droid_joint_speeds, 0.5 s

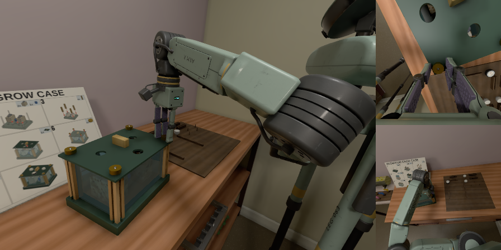R joints -81 113 67 111 59 101 -98, 604 130 180, 0 -1 -100, 87 -49 0, 31. Torso joints 616. Base. Camera 401 586 395, 27 -90 -34, -94 -32 11

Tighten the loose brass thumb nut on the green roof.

[0.00, 0.00, 0.00, 0.01, 0.00, -0.01, -1.89, 0.74, 0.001, 0.000, 0.000, 0.000]
